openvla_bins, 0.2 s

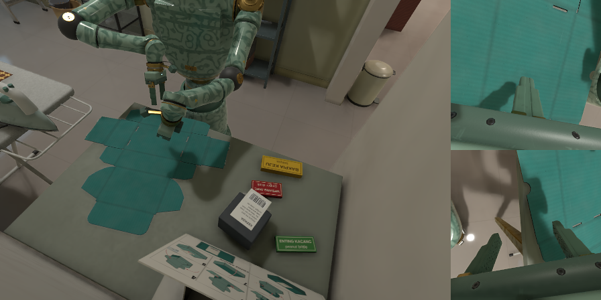R -288 -217 1041, -2 90 43, -16 42 -89, 81. L -225 -53 910, -34 42 84, 22 -83 50, 0. Base. Camera 1532, 6 -61 -79

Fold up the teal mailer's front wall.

126 145 150 117 125 128 187 122 138 143 131 128 126 0 128 128 128
